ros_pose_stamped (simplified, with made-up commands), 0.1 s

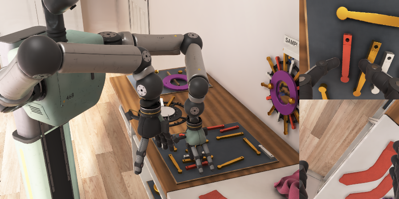R 479 -74 269, 0 0 -100, 0 100 0, 126, tips 0 -75 145, 23 74 147, 0 74 147, -23 74 147. L 443 267 42, 2 -1 -100, -81 59 -3, 29, tips 0 24 145, 23 -103 129, 0 -22 146, -23 -102 129. Base. Camera 1048 -889 939, -52 74 -43, 83 56 -4
right_pose: {position: {x: 0.4791, y: -0.0741, z: 0.2689}, orientation: {x: 0.000, y: -1.000, z: 0.001, w: 0.001}}
right_gripper: {position: 0.1261}
right_thumb: {thumb_x: 0.0000, thumb_y: -0.0753, thumb_z: 0.1451}
right_index: {index_x: 0.0230, index_y: 0.0736, index_z: 0.1467}
right_middle: {middle_x: 0.0000, middle_y: 0.0736, middle_z: 0.1467}
right_ring: {ring_x: -0.0230, ring_y: 0.0736, ring_z: 0.1467}
left_pose: {position: {x: 0.4435, y: 0.2673, z: 0.0417}, orientation: {x: -0.455, y: 0.891, z: -0.011, w: 0.008}}
left_gripper: {position: 0.0288}
left_thumb: {thumb_x: 0.0000, thumb_y: 0.0242, thumb_z: 0.1446}
left_index: {index_x: 0.0230, index_y: -0.1026, index_z: 0.1290}
left_middle: {middle_x: 0.0000, middle_y: -0.0223, middle_z: 0.1463}
left_ring: {ring_x: -0.0230, ring_y: -0.1025, ring_z: 0.1289}
base: {forward: 0.0000, left: 0.0000, turn_left: 0.000}

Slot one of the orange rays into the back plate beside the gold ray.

right_pose: {position: {x: 0.4793, y: -0.0743, z: 0.2688}, orientation: {x: 0.000, y: -1.000, z: 0.001, w: 0.001}}
left_pose: {position: {x: 0.4470, y: 0.2669, z: 0.0397}, orientation: {x: -0.454, y: 0.891, z: -0.015, w: 0.007}}
left_gripper: {position: 0.0269}
left_thumb: {thumb_x: 0.0000, thumb_y: 0.0240, thumb_z: 0.1446}
left_index: {index_x: 0.0230, index_y: -0.1027, index_z: 0.1289}
left_middle: {middle_x: 0.0000, middle_y: -0.0213, middle_z: 0.1462}
left_ring: {ring_x: -0.0230, ring_y: -0.1025, ring_z: 0.1288}
